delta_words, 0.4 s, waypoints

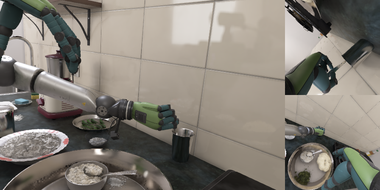R -176 46 364, 0 100 0, 93 0 36, 96, tips 15 -12 123, 21 106 124, 4 106 125, -13 107 122, -28 104 102. L 120 217 655, 87 -8 48, -48 -15 86, 2, tips 18 -33 107, 19 -58 108, 6 -44 68, -9 -41 61, -21 -40 55. Camera 374, 2 23 97, 100 -7 0

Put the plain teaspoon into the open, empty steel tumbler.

R right 0 L down 17 away 2 tipaway 0 close 2t500496498i501505498m500500500r500500500l500500500
